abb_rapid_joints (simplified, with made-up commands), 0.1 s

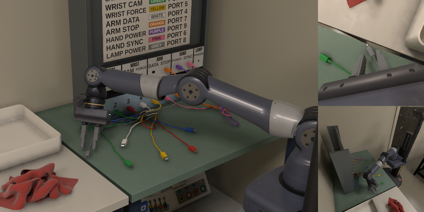R joints -28 83 6 25 94 -97, 617 407 34, -25 34 -91, 80 59 0, 29. Torso joints 437. Base. Camera -600 1120 795, 71 -58 -40, -63 -78 2
MoveAbsJ [-28.4,83.5,5.6,24.6,94.0,-97.1], v10, fine, tool0;
g_MoveTo 28.8;
Set_torso [436.5];
Set_base [0.0,0.0,0.0];

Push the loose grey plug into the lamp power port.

MoveAbsJ [-28.8,83.4,7.5,24.6,92.1,-97.5], v80, fine, tool0;
